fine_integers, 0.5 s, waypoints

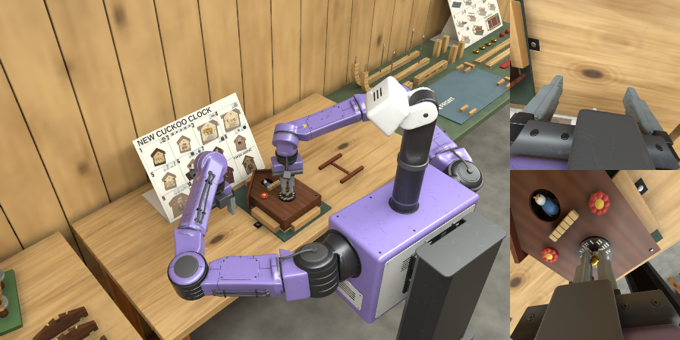R 493 8 949, 0 -1 -100, -44 -90 0, 13. L 498 269 967, 1 0 -100, -12 99 0, 94. Base. Camera -460 726 2031, 65 -41 -64, -57 -82 -5
49344,777,94921,30545,-7099,49,1256,49769,26852,96699,-1832,31306,-2,9400,0,0,0

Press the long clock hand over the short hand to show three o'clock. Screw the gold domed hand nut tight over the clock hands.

49365,783,94906,22738,-21570,-7,0,49779,26858,96693,-1854,31322,-14,9400,-8,0,1
